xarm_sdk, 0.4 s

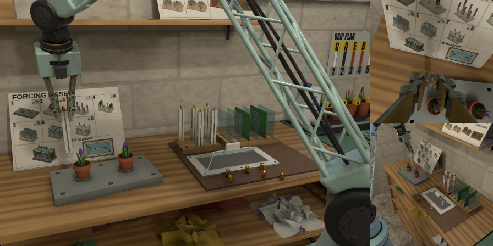R 924 -23 241, 27 -21 -94, -58 -82 1, 21. Camera 74 658 550, 47 -83 -32, -87 -49 1
arm.set_servo_cartesian([924.5, -23.3, 241.2, 179.2, -19.8, -35.0])
arm.set_gripper_position(103)

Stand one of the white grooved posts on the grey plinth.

arm.set_servo_cartesian([947.2, 13.2, 202.5, 179.9, -20.5, -34.4])
arm.set_gripper_position(1)
